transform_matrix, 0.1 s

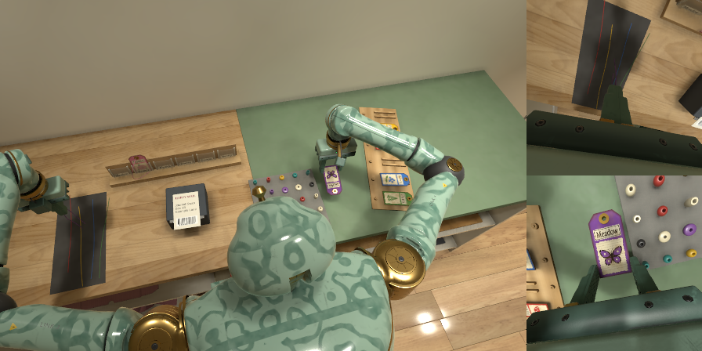R 483 -289 88, -11 -1 -99, 10 99 -2, 49. L 503 487 162, 0 -1 -100, 4 -100 1, 0. Base. Camera 20 85 964, 48 -15 -86, -27 -96 2
right matrix: -0.988 0.105 -0.113 0.483 0.106 0.994 -0.006 -0.289 0.112 -0.018 -0.994 0.088; gripper: 0.049
left matrix: 0.999 0.043 0.004 0.503 0.043 -0.999 -0.014 0.487 0.003 0.014 -1.000 0.162; gripper: 0.000
base: 0.000 0.000 0.000

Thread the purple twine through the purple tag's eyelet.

right matrix: -0.895 0.438 -0.088 0.478 0.430 0.897 0.099 -0.235 0.122 0.051 -0.991 0.088; gripper: 0.040
left matrix: 0.999 0.034 -0.001 0.499 0.034 -0.999 -0.033 0.470 -0.002 0.033 -0.999 0.174
